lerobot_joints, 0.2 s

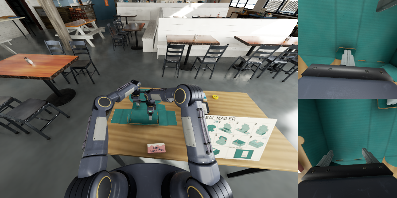R joints -20 63 0 73 -25 54 -52, 549 -13 51, 0 -1 -100, 100 -3 0, 93. L joints 4 78 39 41 -60 78 -64, 664 107 45, 0 0 -100, -100 3 0, 0. Torso joints 509. Base. Head 0 46. Camera 56 1 743, 69 0 -72, 0 -100 0
{"right_j1.pos": -20.0, "right_j2.pos": 62.6, "right_j3.pos": 0.3, "right_j4.pos": 73.3, "right_j5.pos": -24.5, "right_j6.pos": 54.1, "right_j7.pos": -51.7, "right_grip.pos": 85, "left_j1.pos": 4.1, "left_j2.pos": 78.2, "left_j3.pos": 38.7, "left_j4.pos": 41.4, "left_j5.pos": -59.8, "left_j6.pos": 77.7, "left_j7.pos": -64.5, "left_grip.pos": 0, "t1.pos": 508.5, "forward.pos": 0.0, "left.pos": 0.0, "turn_left.pos": 0.0, "pan.pos": 0.1, "tilt.pos": 45.9}

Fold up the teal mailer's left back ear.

{"right_j1.pos": -20.3, "right_j2.pos": 58.3, "right_j3.pos": 0.6, "right_j4.pos": 72.5, "right_j5.pos": -24.2, "right_j6.pos": 59.7, "right_j7.pos": -53.2, "right_grip.pos": 55, "left_j1.pos": 6.4, "left_j2.pos": 71.5, "left_j3.pos": 39.4, "left_j4.pos": 54.0, "left_j5.pos": -59.5, "left_j6.pos": 76.2, "left_j7.pos": -58.2, "left_grip.pos": 34, "t1.pos": 508.7, "forward.pos": -0.1, "left.pos": 0.0, "turn_left.pos": 0.0, "pan.pos": 0.2, "tilt.pos": 45.9}
